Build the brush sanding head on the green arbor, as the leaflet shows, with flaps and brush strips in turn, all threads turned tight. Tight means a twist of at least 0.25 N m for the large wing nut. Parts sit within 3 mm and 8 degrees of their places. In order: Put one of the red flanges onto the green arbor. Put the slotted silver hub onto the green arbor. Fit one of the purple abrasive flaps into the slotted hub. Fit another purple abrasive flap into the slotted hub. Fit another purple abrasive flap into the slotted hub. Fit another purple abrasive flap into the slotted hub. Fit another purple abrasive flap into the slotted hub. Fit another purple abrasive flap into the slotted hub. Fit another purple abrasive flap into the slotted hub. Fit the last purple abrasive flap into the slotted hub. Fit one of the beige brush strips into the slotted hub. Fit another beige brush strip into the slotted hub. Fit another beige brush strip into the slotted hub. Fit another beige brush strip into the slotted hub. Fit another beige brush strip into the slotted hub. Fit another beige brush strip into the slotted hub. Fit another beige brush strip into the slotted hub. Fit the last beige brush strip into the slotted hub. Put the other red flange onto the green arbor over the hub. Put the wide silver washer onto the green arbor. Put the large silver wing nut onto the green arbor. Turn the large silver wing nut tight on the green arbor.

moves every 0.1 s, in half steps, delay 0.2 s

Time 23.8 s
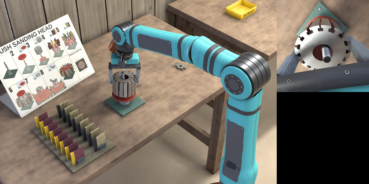C541 R476779590494600492400493493099

R496496494506500496500
R498500495510500491500
R500502496513500488500
R500504496
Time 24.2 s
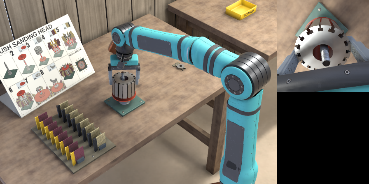C541 R475780589494600494400494493099

R501502498
R501500498
hold
hold
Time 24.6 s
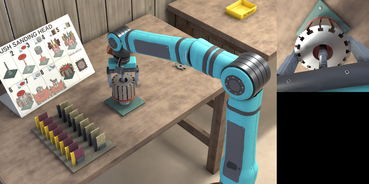C541 R475782589500600500400500493099

R503492499
hold
hold
R503498499501500498511
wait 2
